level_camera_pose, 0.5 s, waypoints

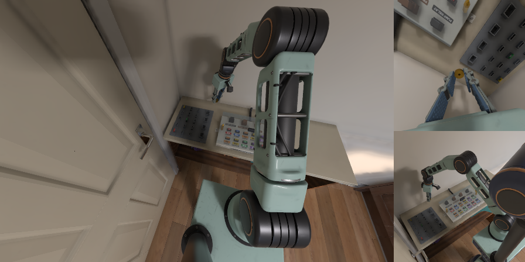R 122 579 609, -8 99 13, -84 1 -55, 26. Base. Camera 702, 0 84 54, 100 0 0
R531645402492599513416501445026 B500500500

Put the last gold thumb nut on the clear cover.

R533644386485599499507500400021
